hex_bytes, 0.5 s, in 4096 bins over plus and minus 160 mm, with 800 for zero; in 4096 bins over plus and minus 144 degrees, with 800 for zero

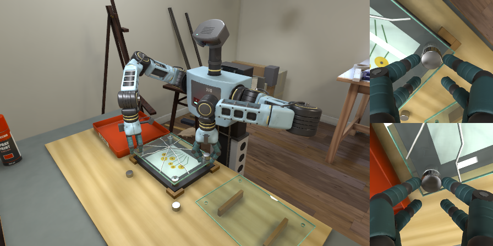R -222 530 789, 0 100 0, 36 0 -93, 26, tips 19 -21 131, 19 22 131, -19 21 131, -19 -23 131. L 73 530 714, 0 100 0, 99 0 -17, 30, tips 19 23 131, 19 -23 131, -19 -24 131, -19 23 131. Base. Camera 613, -1 47 88, 100 2 0

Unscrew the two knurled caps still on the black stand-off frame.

80782C80180180178DEB480082A7DF8007A17D48007907CA80088B7D980A8317F5801801787BC98007F680980080780C800874809800794809800800800
